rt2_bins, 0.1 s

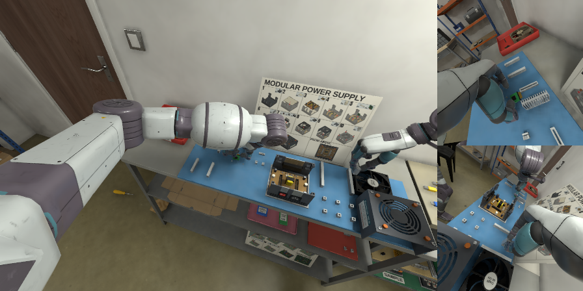R 645 -369 968, 0 1 -100, 8 100 1, 0, tips 22 45 153, 24 75 155, 9 56 79. L 646 75 885, 8 0 -100, -4 -100 0, 21, tips 24 -29 133, 25 -88 135, 9 -54 93. Base. Head 14 48. Camera 139 20 1518, 64 16 -75, 25 -97 0

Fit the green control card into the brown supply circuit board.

0 128 128 128 128 128 128 255 128 128 128 128 128 128 128 128 128 130 126 123 130 127 130 208 128 128 128 128 128 128 128 128 128 128 128 128 128 128
